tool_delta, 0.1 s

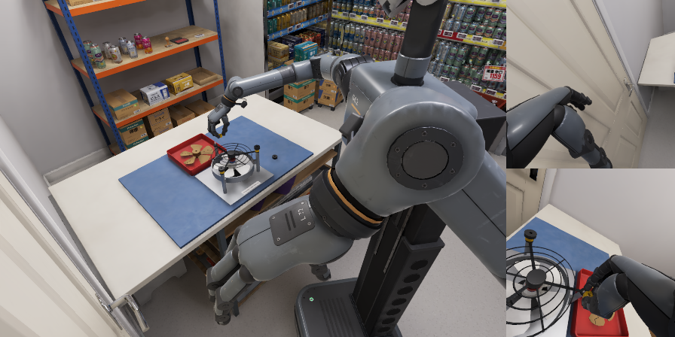R -185 752 1126, 2 100 0, -93 1 -38, 9, tips 17 34 123, 25 59 125, 6 60 124, -13 42 57. L 6 331 187, 0 100 0, 99 0 13, 96, tips 17 13 122, 29 -106 123, 6 -107 125, -18 -107 121. Base. Camera 946, -3 65 76, 100 5 0

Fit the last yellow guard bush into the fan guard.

R494523503499500490491t501507498i500497499m500498499r500499501 L500501500 B500500500
